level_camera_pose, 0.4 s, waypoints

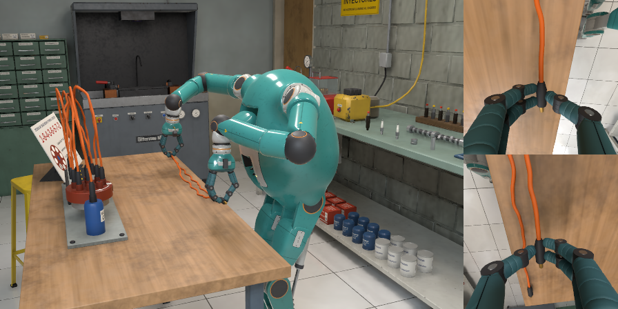R -281 525 2109, -11 99 11, -94 -7 -34, 10, tips 0 -15 144, 12 11 146, -12 12 146. L -40 526 1499, -2 99 -14, 94 6 34, 10, tips 0 15 144, 12 -13 145, -12 -11 146. Base. Camera 595, 0 25 97, 100 1 0
R430631777489599511406493466010t500500500i500500500m500500500 L490631625498599486594506534010t500500500i500500500m500500500 B500500500

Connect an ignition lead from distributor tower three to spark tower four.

R430631777489599511406494466000t500518492i500486494m500486494 L490631625499599487594505534000t500484493i500513495m500514494
